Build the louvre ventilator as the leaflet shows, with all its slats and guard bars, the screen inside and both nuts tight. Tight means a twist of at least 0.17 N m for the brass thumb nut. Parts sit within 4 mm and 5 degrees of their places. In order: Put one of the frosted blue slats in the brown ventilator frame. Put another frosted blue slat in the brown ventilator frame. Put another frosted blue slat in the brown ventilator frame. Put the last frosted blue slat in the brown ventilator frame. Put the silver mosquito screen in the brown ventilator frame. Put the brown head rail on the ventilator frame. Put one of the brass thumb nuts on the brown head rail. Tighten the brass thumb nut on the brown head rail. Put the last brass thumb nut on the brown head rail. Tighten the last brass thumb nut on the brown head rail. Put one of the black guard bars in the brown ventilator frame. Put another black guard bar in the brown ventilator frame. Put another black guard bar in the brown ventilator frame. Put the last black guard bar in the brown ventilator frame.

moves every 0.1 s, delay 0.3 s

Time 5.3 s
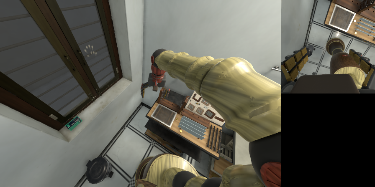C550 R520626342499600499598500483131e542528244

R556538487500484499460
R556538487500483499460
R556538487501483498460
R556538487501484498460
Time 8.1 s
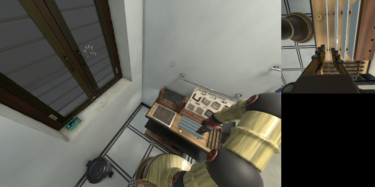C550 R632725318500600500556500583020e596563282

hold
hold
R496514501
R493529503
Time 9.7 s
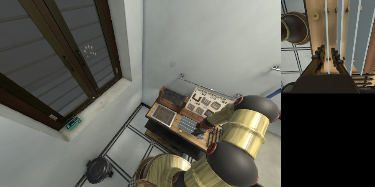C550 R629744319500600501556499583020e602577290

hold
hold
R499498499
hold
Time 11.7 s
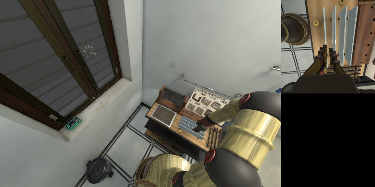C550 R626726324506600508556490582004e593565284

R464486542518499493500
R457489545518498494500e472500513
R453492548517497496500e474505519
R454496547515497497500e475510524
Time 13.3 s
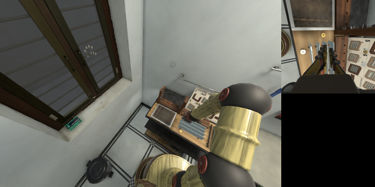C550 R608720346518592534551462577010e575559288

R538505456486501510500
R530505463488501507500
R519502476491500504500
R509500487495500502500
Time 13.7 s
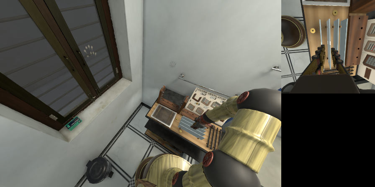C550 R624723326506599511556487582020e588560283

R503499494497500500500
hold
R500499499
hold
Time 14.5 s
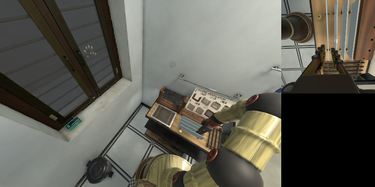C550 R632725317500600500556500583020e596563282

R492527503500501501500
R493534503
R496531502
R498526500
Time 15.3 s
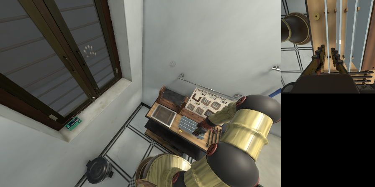C550 R630742318499600500557501582020e602575288

R499498499500500500480
hold
hold
hold
hold
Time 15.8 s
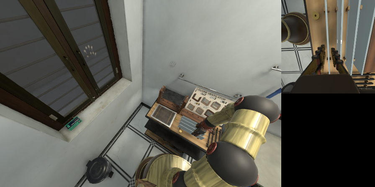C550 R630744319499600500557501582020e603578290

hold
hold
hold
hold
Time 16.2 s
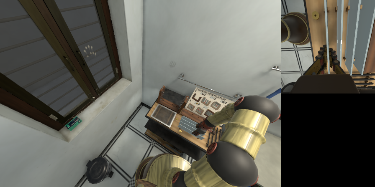C550 R630744319499600500557501582005e603578290

hold
R499490499
R499484499
R499485499
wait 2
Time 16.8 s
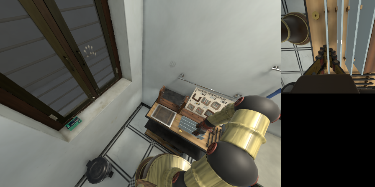C550 R630743318499600500557501582004e602577289

R500498500
R499495500
R499483500
R497470502502500499500
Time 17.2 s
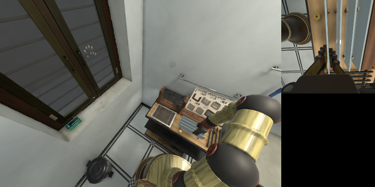C550 R630740319499600500557501582004e602575289

R489462512507500495500
R477462524512500491500
R467468536516500489500
R465476541517499488500
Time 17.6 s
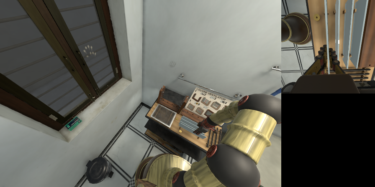C550 R629734319500600501557499582004e598570286

R470485534515499492500
R477491527511499496500
R479492524510499498500
R479492522509499498500
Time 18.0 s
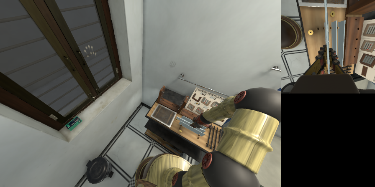C550 R619722333516596521555474580004e584559284

R472494528510498498500e486504512
R464495538512497498500e483507518
R458496544513497497500e478510522
R457496545512498495500
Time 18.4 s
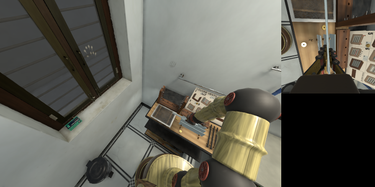C550 R610719343521591535552459575004e575559283

R457496545512500493500
R458495544511502491500
R463498541510502492500
R471502538508501494500
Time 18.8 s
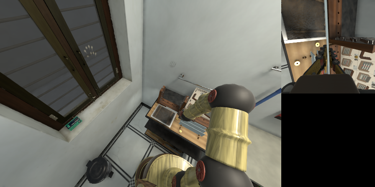C550 R595718360525583550547445569004e566562291

R486507529506499497500
R500510519
R506508509502499500500
R505503503
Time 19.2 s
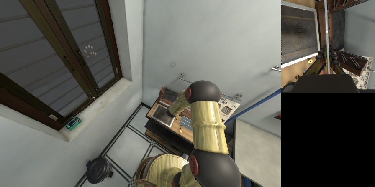C550 R581718377536572559541431559004e553569302

R502500500
hold
hold
hold
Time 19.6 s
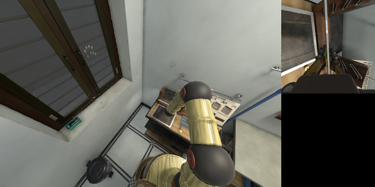C550 R581722383537570561540429558004e552574306

hold
hold
hold
R502498498
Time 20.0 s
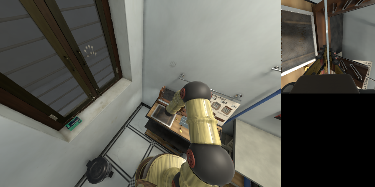C550 R581722383537570561540429558004e553574306

R503498498
hold
hold
hold
R500501498
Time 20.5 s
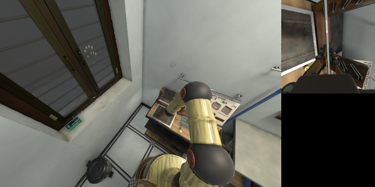C550 R582722383537570561540429558004e553575306

R500504497500501501500
hold
R501499498500500500500
hold
hold
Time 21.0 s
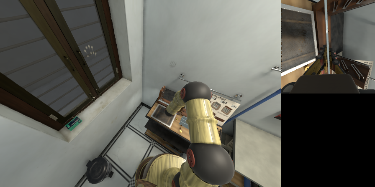C550 R582723383537570561540429558004e553575307

hold
R501499500500500501500
R502500501
R502501501
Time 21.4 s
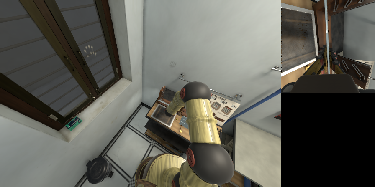C550 R582723383537570561540429558004e553575307

R502501501
R502501501
R503501502
R504501500
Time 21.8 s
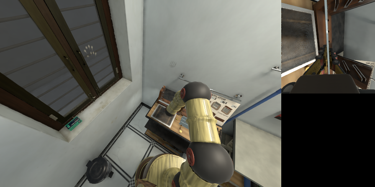C550 R582724384536571560541430558004e553576307

R505500499
R504500499500500500500
R503501501500501499500
R502501502499501499500
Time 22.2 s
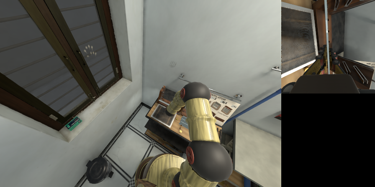C550 R583726384536571560541430558004e554578308

R501502502499501499500
R502501503500501499500
R502501502
R501500501500501500500
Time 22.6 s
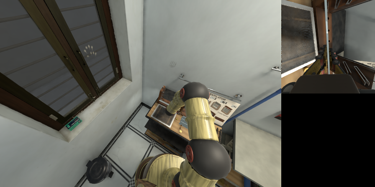C550 R584727385538571559540430559004e554579310

hold
hold
hold
hold
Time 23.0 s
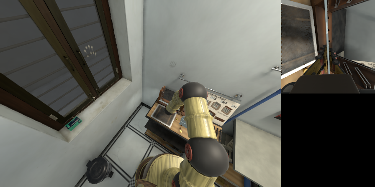C550 R584728387539571558541430559004e554580311

R505505504
R509512511501500500500
R512517514
R511516514
R510514512
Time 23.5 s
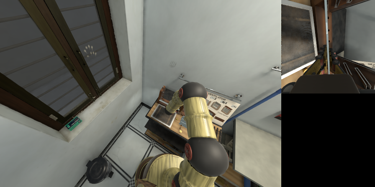C550 R585729388539571558540430559004e554581312

R508511510501500499514
R505505505
R502500501500500500500
hold
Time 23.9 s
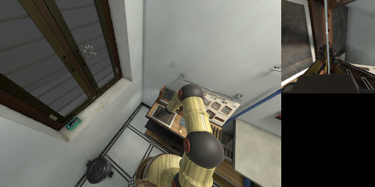C550 R589737393540571558540430558004e557589316

hold
hold
hold
hold
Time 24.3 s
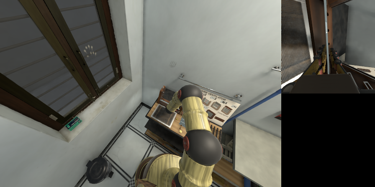C550 R590739395540571558540429558017e558591318

hold
R495489490
R490478480
R491470467499500501500
R498470457496500503500
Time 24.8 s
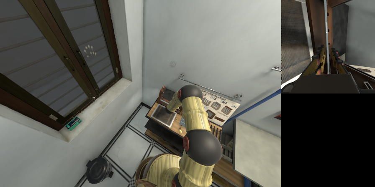C550 R590739395540571558540429558020e558592318

R513476450494498507500
R525483448492496511500
R533488446491497512500
R533489446490498510500
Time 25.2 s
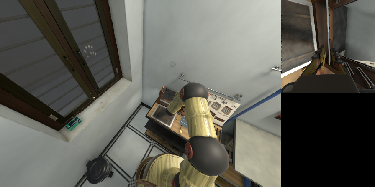C550 R587729383539573557541431560020e556579310

R532489445489500507500
R533490446487501505500
R538493449484502505500
R544498453482503505500e525495485
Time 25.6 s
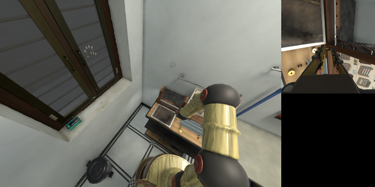C550 R597723363524583550548445569020e568567295

R549503458481503507500
R552508462480501509500
R553510467481500512500
R548515469482500511500
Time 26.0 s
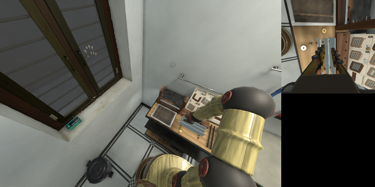C550 R612720343518593531553464577020e578560285

R532519479488501508500
R514521489494501503500
R502513495
R498503498
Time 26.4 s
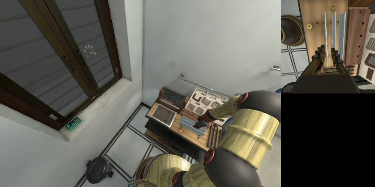C550 R631725329503600506556494583020e594566285

hold
hold
hold
hold
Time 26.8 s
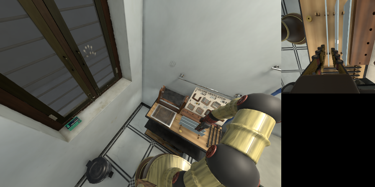C550 R635731326500600501557500582020e599571287

R498499500
hold
hold
R499498500
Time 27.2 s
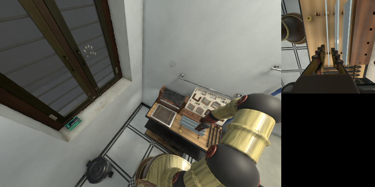C550 R635731327500600501557500582020e599571287

hold
hold
R498507499
R497515500
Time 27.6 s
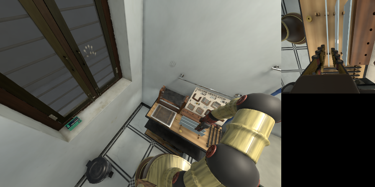C550 R635731327500600501557499582020e599571288

R497520499
R499519500500500500500
R499518499
R499514499
